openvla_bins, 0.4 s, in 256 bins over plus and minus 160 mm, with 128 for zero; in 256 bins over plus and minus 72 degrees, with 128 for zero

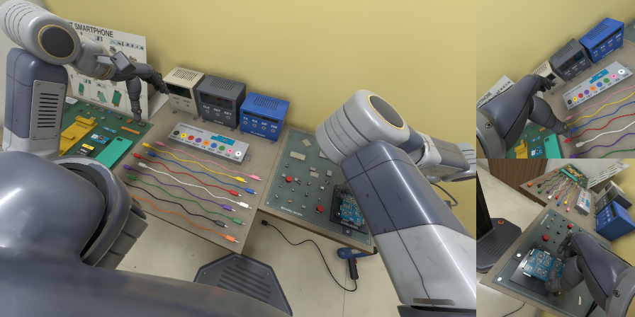R 331 126 560, -6 68 73, -93 -30 21, 24, tips 16 19 107, 17 74 108, 6 43 74, -10 41 66, -21 39 60. L -229 -148 505, 0 56 83, -37 77 -52, 96, tips 15 12 123, 21 -106 124, 4 -106 125, -13 -107 122, -28 -104 102. Base. Camera 570, 0 -56 -83

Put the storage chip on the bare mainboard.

79 91 153 135 131 129 25 129 134 128 129 123 128 128 128 128 128 128 128 128 128 128 128 128 128 128 128 128 255 128 128 128 128 128 128 128 128 128 128 128 128 128 128 128 128 128 128
